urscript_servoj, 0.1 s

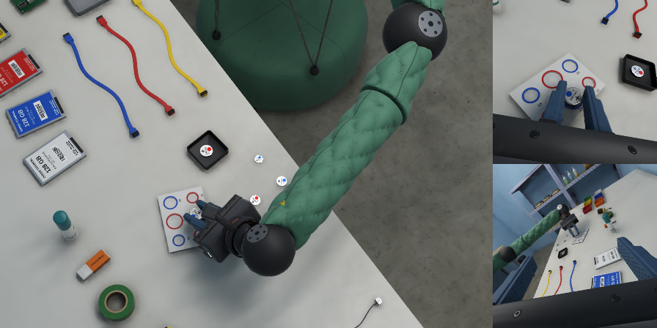R joints 14 49 29 107 -70 74 -17, 683 -581 236, 63 76 -14, 69 -63 -36, 110. L joints 77 5 -68 42 -59 95 -90, 944 -129 30, -49 -64 -59, -80 61 0, 23. Torso joints 552. Camera 1473 16 1422, -41 -4 -91, -6 100 -1
servoj([0.2475, 0.8567, 0.4982, 1.8613, -1.2270, 1.2990, -0.2902]) # right
rq_move(0) # right
servoj([1.3482, 0.0890, -1.1942, 0.7283, -1.0378, 1.6572, -1.5648]) # left
rq_move(201) # left
set_torso([0.552])

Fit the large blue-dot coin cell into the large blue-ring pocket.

servoj([0.2491, 0.8571, 0.4960, 1.8608, -1.2280, 1.2977, -0.2898]) # right
servoj([1.3427, 0.0905, -1.1956, 0.7283, -1.0398, 1.6554, -1.5705]) # left
rq_move(254) # left
